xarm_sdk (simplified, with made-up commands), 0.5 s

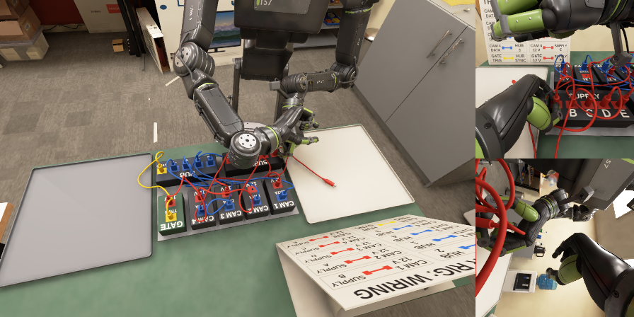R 452 100 187, -4 94 -33, -95 6 29, 13, tips 15 27 124, 15 67 125, 6 43 74, -10 41 66, -22 39 59. L 434 22 53, 40 -46 -79, -83 -55 -11, 0, tips 20 -37 106, 18 -59 109, 7 -45 63, -10 -43 56, -22 -42 51. Base. Camera 856 -102 625, -57 1 -82, -6 100 5
right.set_servo_cartesian([452.3, 100.1, 186.5, 138.4, 63.8, -132.0])
right.set_gripper_position(116)
right.move_thumb(14.6, 27.0, 124.1)
right.move_index(15.0, 67.0, 125.3)
right.move_middle(6.0, 43.2, 74.4)
right.move_ring(-9.8, 40.5, 65.6)
right.move_little(-21.6, 38.7, 59.3)
left.set_servo_cartesian([433.7, 22.1, 53.0, -172.2, -36.9, -61.3])
left.set_gripper_position(3)
left.move_thumb(19.9, -36.9, 105.6)
left.move_index(18.0, -58.9, 108.9)
left.move_middle(6.7, -45.4, 63.0)
left.move_ring(-9.8, -43.0, 56.0)
left.move_little(-21.7, -42.0, 51.1)
base.move(0.0, 0.0, 0.0)

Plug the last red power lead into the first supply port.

right.set_servo_cartesian([452.4, 100.3, 186.7, 138.5, 63.8, -131.9])
right.set_gripper_position(115)
right.move_thumb(14.8, 27.1, 124.1)
right.move_index(14.7, 66.7, 125.2)
right.move_middle(6.0, 43.2, 74.6)
right.move_ring(-9.9, 40.5, 65.5)
right.move_little(-21.4, 38.7, 59.3)
left.set_servo_cartesian([434.3, 21.6, 55.8, -172.0, -37.3, -61.5])
left.set_gripper_position(0)
left.move_thumb(20.0, -59.1, 90.4)
left.move_index(24.0, -34.5, 88.7)
left.move_middle(6.7, -45.5, 63.0)
left.move_ring(-9.9, -42.4, 56.4)
left.move_little(-21.1, -41.2, 51.9)
